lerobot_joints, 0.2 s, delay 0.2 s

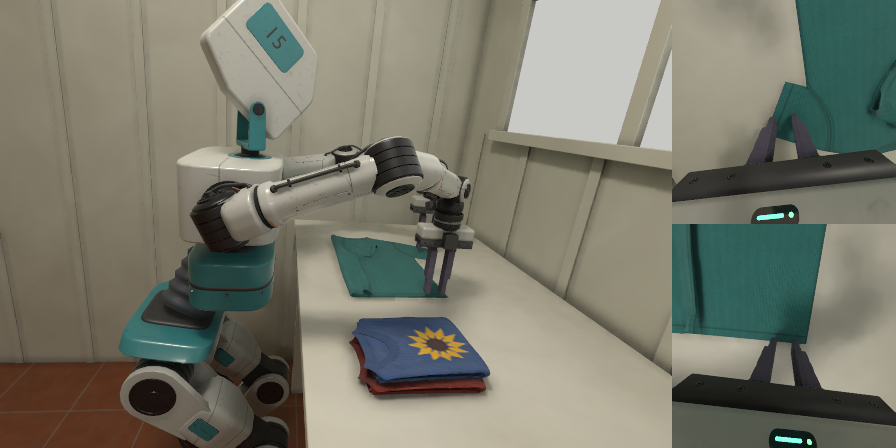R joints 116 12 -123 71 -56 75 -42, 541 -84 28, 0 0 -100, 100 -2 0, 27. L joints 100 19 -104 42 104 -91 -70, 630 233 27, 0 0 -100, -100 2 0, 28. Torso joints 205. Base. Camera 156 -887 434, 14 95 -29, 99 -12 9
{"right_j1.pos": 115.8, "right_j2.pos": 11.8, "right_j3.pos": -122.9, "right_j4.pos": 71.1, "right_j5.pos": -56.2, "right_j6.pos": 75.4, "right_j7.pos": -41.5, "right_grip.pos": 21, "left_j1.pos": 100.4, "left_j2.pos": 19.3, "left_j3.pos": -103.6, "left_j4.pos": 42.3, "left_j5.pos": 104.0, "left_j6.pos": -90.7, "left_j7.pos": -69.6, "left_grip.pos": 22, "t1.pos": 204.8, "forward.pos": 0.0, "left.pos": 0.0, "turn_left.pos": 0.0}

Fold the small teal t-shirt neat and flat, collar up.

{"right_j1.pos": 113.0, "right_j2.pos": 7.9, "right_j3.pos": -122.2, "right_j4.pos": 63.6, "right_j5.pos": -56.3, "right_j6.pos": 76.9, "right_j7.pos": -45.1, "right_grip.pos": 24, "left_j1.pos": 99.1, "left_j2.pos": 17.7, "left_j3.pos": -103.2, "left_j4.pos": 35.3, "left_j5.pos": 103.5, "left_j6.pos": -91.3, "left_j7.pos": -73.2, "left_grip.pos": 25, "t1.pos": 204.8, "forward.pos": -0.1, "left.pos": 0.0, "turn_left.pos": 0.0}
